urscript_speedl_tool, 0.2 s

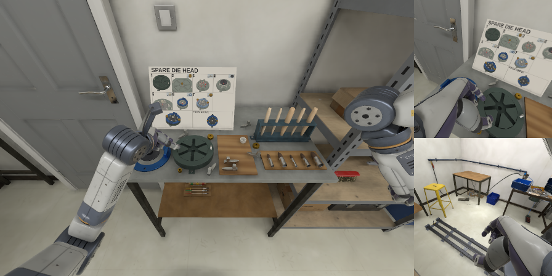R 450 327 178, 49 87 7, 19 -2 -98, 27, tips 15 17 124, 15 76 125, 6 44 74, -10 40 66, -21 39 60. L -123 398 402, 58 74 35, 63 -13 -77, 23, tips 15 -19 124, 15 -69 125, 6 -43 74, -10 -40 67, -22 -39 60. Base. Head 0 43. Camera 1381, 0 68 73, 100 0 0

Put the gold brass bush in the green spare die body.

speedl(in_tool([0.000, 0.000, 0.000, 0.00, 0.00, 0.00]), a=5) # right
rq_move(182) # right
set_thumb([0.000, 0.000, 0.000]) # right
set_index([0.000, 0.000, 0.000]) # right
set_middle([0.000, 0.000, 0.000]) # right
set_ring([0.000, 0.000, 0.000]) # right
set_little([0.000, 0.000, 0.000]) # right
speedl(in_tool([-0.165, 0.043, 0.129, 0.51, -0.48, -0.17]), a=5) # left
rq_move(205) # left
set_thumb([0.000, -0.005, -0.002]) # left
set_index([0.003, 0.018, -0.005]) # left
set_middle([0.000, 0.000, 0.000]) # left
set_ring([0.000, -0.003, -0.005]) # left
set_little([0.003, -0.002, -0.006]) # left
set_base([0.000, 0.000, 0.00])
set_head([0.00, 0.00])
